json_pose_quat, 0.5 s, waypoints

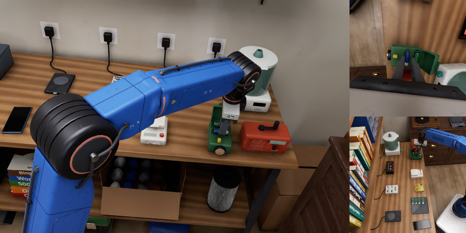R 976 -50 73, 17 13 -98, 75 63 21, 21. Camera 280 -455 789, 56 51 -66, 73 -68 9
{"arm": {"position": [0.976, -0.050, 0.073], "rotation": [0.050, 0.423, 0.900, 0.094], "gripper": 0.021}}

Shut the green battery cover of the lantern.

{"arm": {"position": [0.983, -0.042, 0.110], "rotation": [0.015, 0.678, 0.723, 0.134]}}
